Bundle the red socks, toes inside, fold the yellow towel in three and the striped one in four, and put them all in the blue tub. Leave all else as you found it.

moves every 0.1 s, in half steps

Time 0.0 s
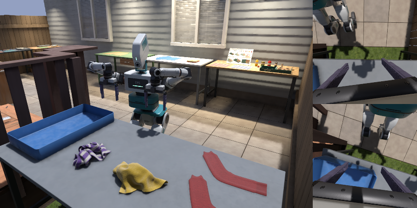C521 R406645648500600500592500460128e360590706 L499644596500600500592500460128e558591641

hold
R500496500 L500496500
R500484500e500484500 L500484500e500484500
R500470500e500468500 L500470500e500468500
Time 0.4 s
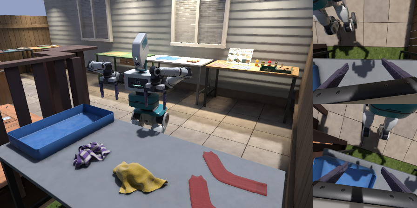C521 R406642648500600500592500460128e360589706 L499642596500600500592500460128e557590641

R500458500e500458500 L500458500e500460500
R500448500e503456500 L500450500e499456501
R500452500e501458499 L500452500e499458501
R500458500e500460500 L500456500e500460500
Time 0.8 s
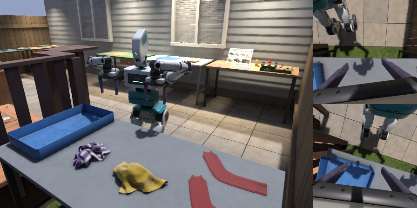C521 R406633648500600500592500460128e361580706 L499632596500600500592500460128e557580641

R500462500e500460500 L500462500e500460500
R500462500e500460500 L500464500e500460500
R500462500e500460500 L500462500e500460500
R500460500e500460500 L500458500e500460500
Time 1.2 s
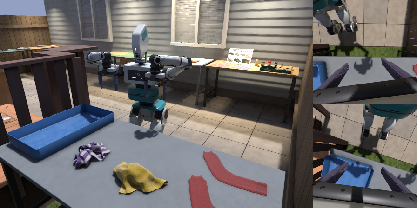C521 R406623648500600500592500460128e361571706 L499623596500600500592500460128e557572641

R500462500e500462500 L500460500e500460500
R500464500e500462500 L500464500e501462499
R500474500e497464500 L500474500e504464499
R500488500 L500488500
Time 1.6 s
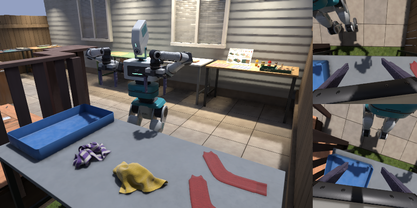C521 R406616648500600500592500460128e360562706 L499616596500600500592500460128e558563641

hold
hold
R500496500
hold
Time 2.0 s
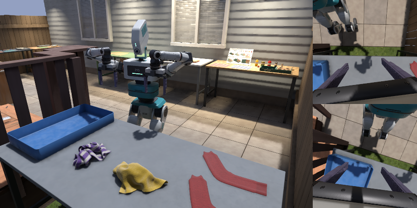C521 R406616648500600500592500460128e360562706 L499616596500600500592500460128e558563641

hold
B500500503
B500500510
B500500519
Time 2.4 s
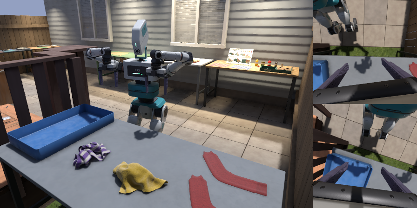C521 R408616647500600500592500462128e361562705 L502616597500600500592500462128e559563642

B500500528
R501500499 L503500500 B500500536
B500500544
B500500551
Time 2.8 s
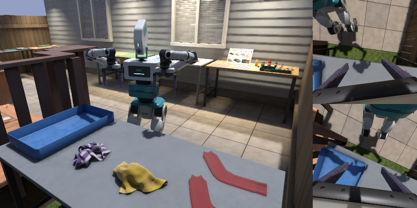C521 R419616640500600500596500473128e365562693 L518616601500600500596500473128e568563652

B500500557
B500500563
R503500500 L501500501 B500500568
B500500573
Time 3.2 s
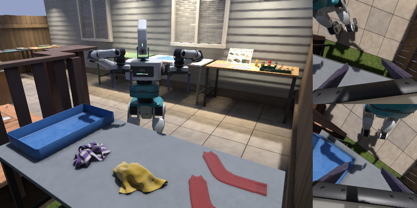C521 R439616631500600500600500493128e375562673 L544616613500600500600500493128e583563671

B500500576
B500500578
B500500580
B500500581
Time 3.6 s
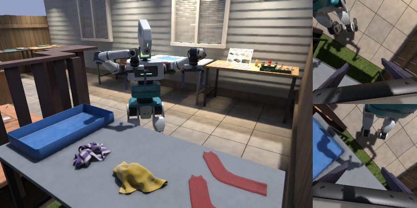C521 R466616625500600500599500517128e393562651 L572616633500600500599500517128e595563699

B500500581
B500500579
B500500577
B500500574
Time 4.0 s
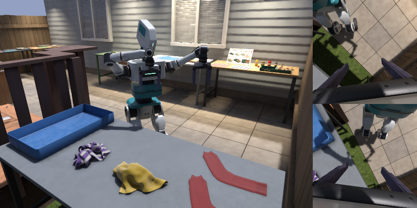C521 R492616627500600500591500540128e416562634 L594616660500600500592500540128e600563730

B500500570
B500500565
B500500560
B500500554
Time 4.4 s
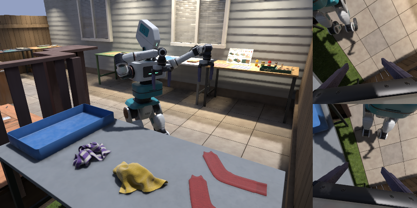C521 R513616633500600500582500557128e437562624 L606616685500600500582500557128e598563756

B500500547
R499500499 B500500539
L500500497 B500500531
B500500523
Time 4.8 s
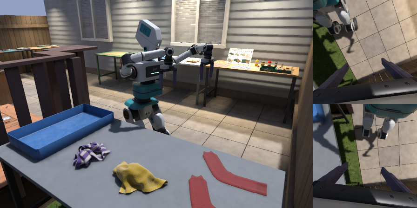C521 R524616638500600500575500566128e451562621 L611616700500600500575500566128e595563771

R499500499 B500500515
L499500499 B500500507
B504500502
B510500502
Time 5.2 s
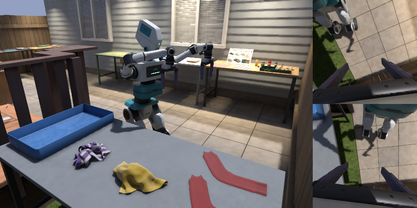C521 R527616638500600500573500568128e455562620 L612616702500600500574500568128e594563774

B518500504
B527500506
B535500508
B541500510
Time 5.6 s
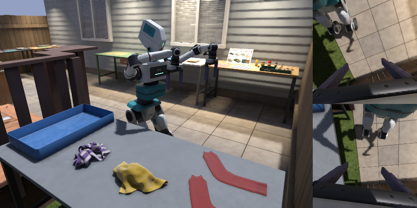C521 R536616631500600500572500569128e464562611 L620616697500600500572500569128e601563768

B547501511
R500500500 B553501512
B558501513
B562501515
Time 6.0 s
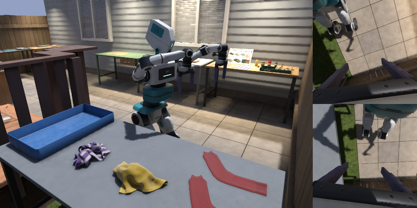C521 R558616615500600500569500572128e485562594 L640616684500600500569500572128e615563756

B565501515
B567501516
B569501516
B570501516
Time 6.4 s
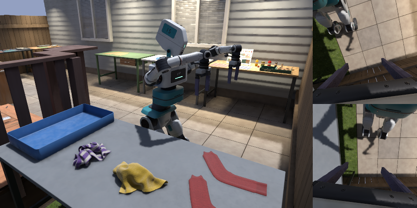C521 R585616597500600500566500575128e512562574 L663616670500600500566500575128e635563742

B570501516
B568501516
B566501516
B563501515
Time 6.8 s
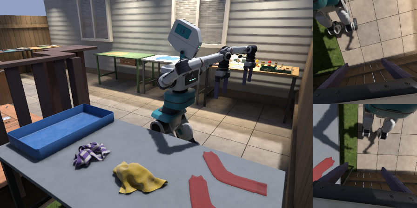C521 R613616581500600500562500579128e541562554 L687616658500600500562500578128e655563728

B559501514
B554500513
B549500511
B543500510
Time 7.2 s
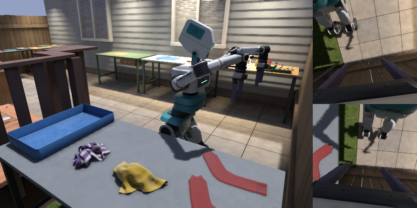C521 R634616570500600500559500581128e565562539 L706616649500600500559500581128e672563717

B536501508
B529501507
B521500505
B513500503
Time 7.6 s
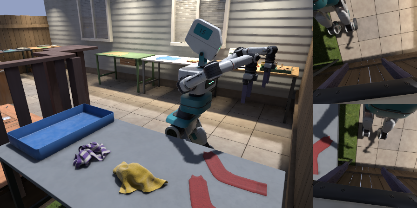C521 R646616565500600500557500582128e579562532 L715616645500600500557500582128e682563712

B506500501
B502500497
B502500491
B505500484
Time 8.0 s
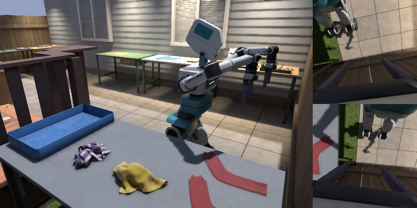C521 R645616563500600500559500581128e579562530 L716616642500600500559500581128e684563710

B508500477
R500500497 L500500497 B510499469
L500500497 B512499463
B514499457
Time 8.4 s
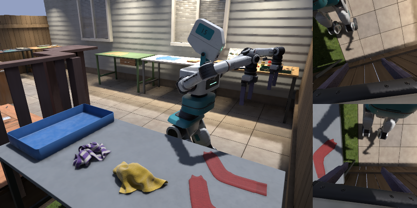C521 R640616553500600500567500575128e572562528 L718616625500600500567500575128e693563697

B516500451
B518500445
B520499440
L499500499 B521498435
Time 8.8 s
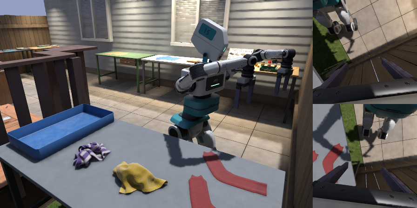C521 R629616538500600500578500562128e558562525 L719616595500600500579500562128e705563671

R499502499 B522498431
B523499427
B524499424
B525498422
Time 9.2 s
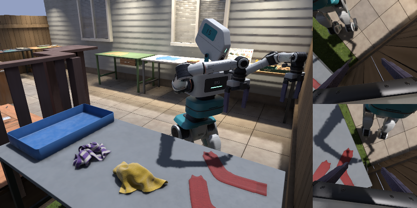C521 R613616523500600500589500545128e539562525 L712616561500600500589500545128e715562635

L499500499 B526498420
R497500500 B526498418
B526498417
B526498418
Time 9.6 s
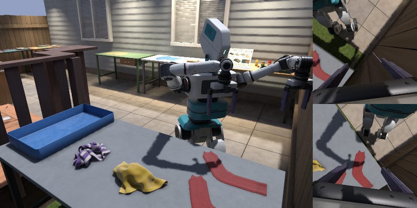C521 R586616508500600500598500518128e518562530 L692616517500600500598500518128e716562592

B526498418
B526498419
B526498420
B525498423
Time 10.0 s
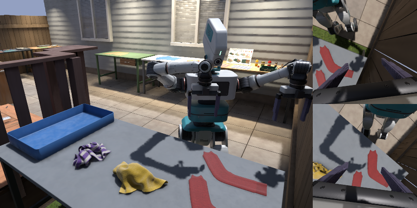C521 R560616502500600500600500494128e499562540 L665616484500600500600500494128e706562551

B523498426
R500498500 B522498429
B521499433
B520499437
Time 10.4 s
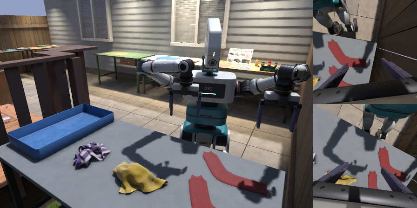C521 R536616502500600500596500473128e485562552 L635616462500600500596500472128e689562518

B519499442
B517499448
B515500454
R503500500 L503498500 B513500460
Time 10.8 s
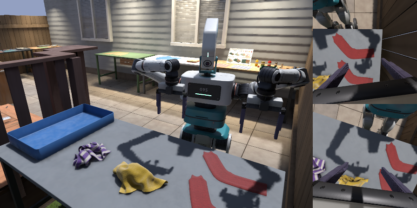C521 R521616505500600500591500459128e476562563 L614616451500600500591500459128e673562496

B511500466
B508499472
L501500501 B506500479
B504500487
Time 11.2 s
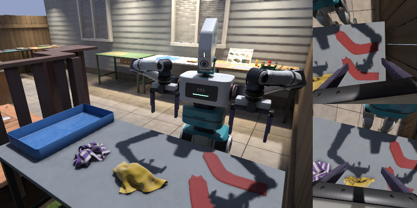C521 R512616508500600500587500451128e472562570 L599616446500600500587500451128e662562485

R501500499 B502500494
R501500499
hold
hold
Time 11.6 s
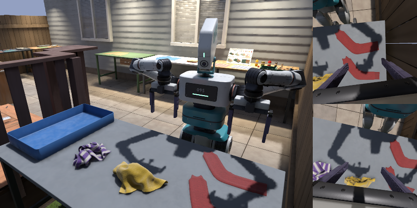C521 R511616508500600500587500450128e472562570 L598616446500600500587500450128e661563484

L501500499
hold
hold
R506506495500504500495 L499506493500490500495
R510514488499508499483 L498514483499478501483
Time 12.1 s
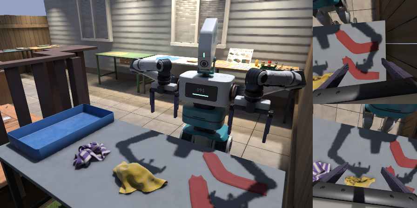C521 R512617507500600500586500450128e472562570 L598616445500600500588500453128e661563484

R518524478497514500500 L496524472499464501500
R525532471497520500469 L495530462497450503469
R530536467497522500500 L493536457497440503500
R531538466496524498487 L493540454497436503487e483504491
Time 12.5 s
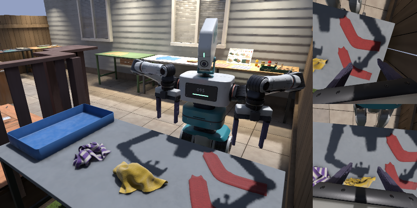C521 R517623502500600498579499438097e475563565 L597623438499600498599501487097e659565482

R531540466496524498500 L493538454496436504500e481502491
R530540464496524498486 L493538454497438506486e484512488
R531538463496524498500 L494538452497438506500e484520485
R533538465494524497487 L494538452497436506487e482522484
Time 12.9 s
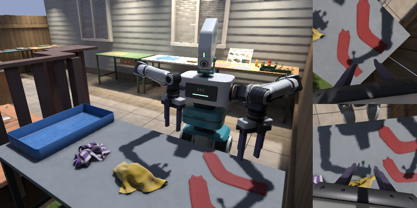C521 R524632494500600495566496425070e480565558 L596631427497600496594504535070e654567479

R531540466494524497500 L493538454497436506500e482522484
R530538464494524497491 L493538454498436507490e479518486
R533538465496524496500 L495538453498438510500e484524485
R531538466497524494500 L495538453497438511500e492532486
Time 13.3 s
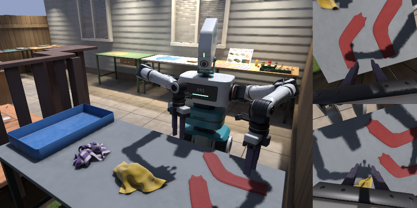C521 R531640486502600492550492414048e485568551 L594640417495600493566509575047e650572476

R530536467497524494500 L493538454497438514500
R530536467499522493500 L493536457496440517500
R528536466499522490500 L495536456496440520500
R528536466499522490500 L495536456499442523500
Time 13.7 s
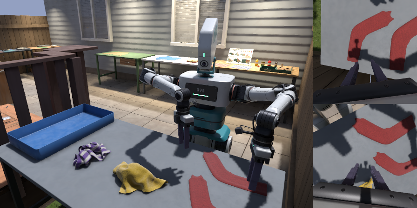C521 R537649479506599491534490406048e490573545 L593648407488598487524516596047e649578474

R530536467499522490500 L493536457500442524500
R530536467499520490500 L493536457500442524500
R530536467500520489500 L493536457502442526500
R530536467500522489500 L495534456505442526500
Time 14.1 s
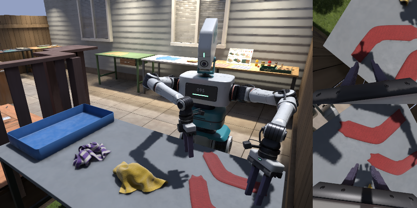C521 R544657471512599490517488402048e494580540 L592656398477595480477514596047e650584472

R530536467500522489500 L495534456506444527500
R527536467502522490500 L493536457506446527500
R528534469502520490500e529526481 L495536459509448527500
R525532471500518492500e526522484 L495532462509452527500
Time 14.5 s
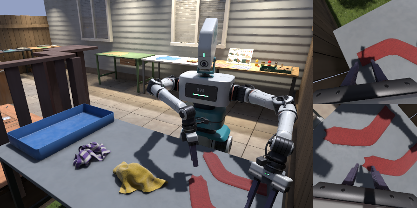C521 R550665464518598490500489401048e501586535 L591664388467591474438500578047e648591471

R519524477500514494500 L496522472506464519500
R512516486500510494500 L497514481504478513500
R506506495 L498508491501490507500
hold
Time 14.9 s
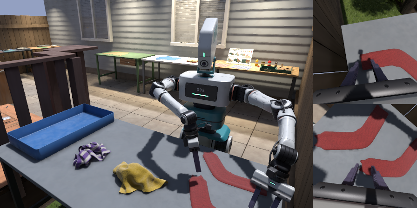C521 R553668461521597488492490401048e503590534 L590668384463588471424489565047e647594470

L500498500500500500500
R499500499
hold
hold
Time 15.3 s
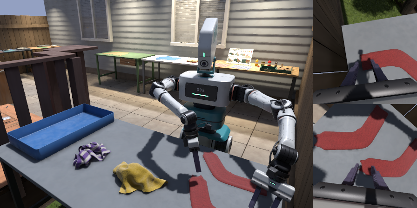C521 R553668461521597488492490401048e503590534 L590667384463588471424489565047e647594470

R500520497500500497500 L500520497
R500540494500500494500 L499542493
R499550493500500494500 L499552493
R499548496499500496500 L499548496
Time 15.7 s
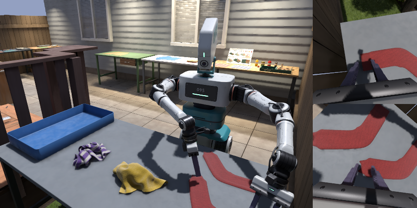C521 R553675460524596488491490401048e503595533 L590675383463588471425489565047e644599469

R499540499 L500540497
R499532499 L499534499
R500526500 L500526500
R500518500 L500518500
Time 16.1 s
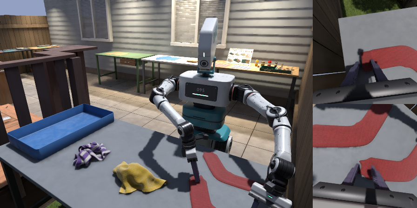C521 R553682460525596488491490401048e504599533 L589681382463588470424490565047e642603469

R500520500 L500518500
hold
hold
R499516490499498501476 L493514507503500500476
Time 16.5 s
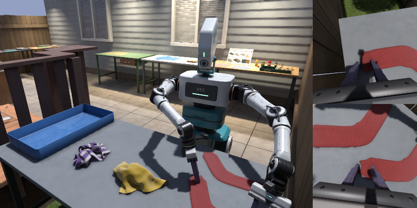C521 R553682460525596488491490401047e504600533 L589681382463588470424490565047e642603469

R499514482499498501460 L487512512503500500460
R498512472497500500460 L479510519503502500460
R497512464494502500460 L475510523504502502460
R497510473494502500460 L484508512504500502469
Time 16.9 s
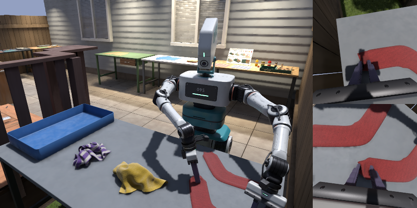C521 R553682457525596491492492401037e509602531 L587682384464588469424491565020e644601469

R499508484493500501490
R500506497496500501495 L500506500
R500506497 L500506500
hold
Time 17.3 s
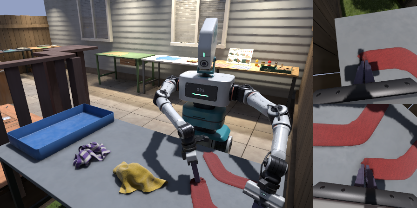C521 R553682455525596488491489401006e509602531 L586682385463588470424490564003e644601469

hold
hold
hold
R503492506 L505492506
R507476513 L509476513e522470504
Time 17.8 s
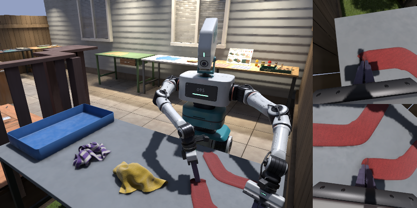C521 R553682455525596487491489401003e508601531 L586681386463588471424490564003e645600469

R513452523 L517452522501500499500e532452506
R518434535501498501500 L524436535506500497500e543450512
R523438549504496504500 L535442552513498491500e545460513
R530450559505494509500 L544454566519496482500
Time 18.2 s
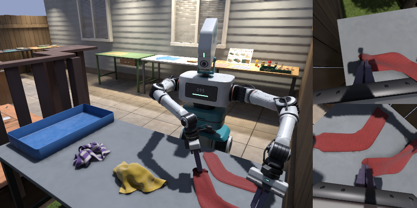C521 R557670463523597488493490401003e503591534 L591670394466591474423490563003e654590472

R534464564507492510500 L549464574525494477500e524470511
R535474568507492510500e507452507 L553472582529494473500e514480509
R537482569507492510500 L555482583531494472500
R537486569507492510500 L557486583531492472500
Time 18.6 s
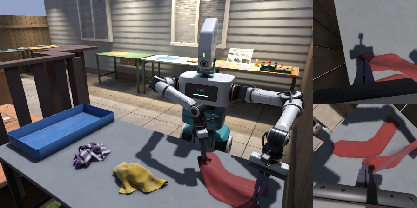C521 R564663477516598493499493400003e504580536 L602663411485598491419493558003e659585475

R537496569507492510500 L556496584531492472500
R537506569507492510500 L556506584529494473500e510506502
R537514567507492510500 L555514583528494474500e513510502
R534520564505492509500 L553522579525494477500e511504503
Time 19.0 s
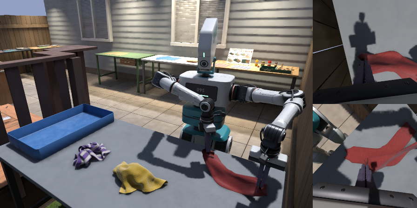C521 R572664492508600498505497400003e508575536 L614664429504599512415497553003e661584476

R530530556504494507500 L542530567519496482500e514512503
R524538546504496504500 L533538551512498489500e522528504
R520546536 L527546538507498496500
R516548529 L520548528
